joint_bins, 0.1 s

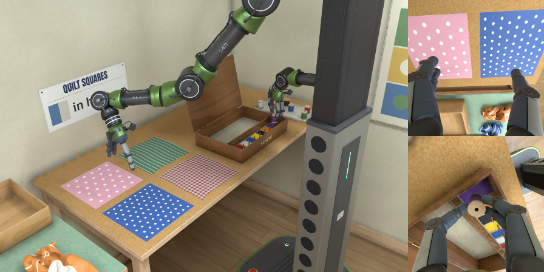R joints 4 -23 105 -13 -44 -157, 369 -253 91, 0 3 -100, -94 34 1, 22, tips 0 -21 145, 12 18 147, -12 19 147. L joints 41 33 51 -27 -114 -45, 442 594 167, 0 0 -100, -100 0 0, 126, tips 0 75 145, 12 -74 147, -12 -74 147. Torso joints 839. Base. Camera -760 1213 965, 66 -58 -48, -67 -74 -4

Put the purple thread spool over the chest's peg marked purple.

128 128 127 128 129 128 16 128 128 128 128 128 128 128 128 128 128 128 128 128 128 128 255 128 128 128 128 128 128 128 128 128 128 128 128 128
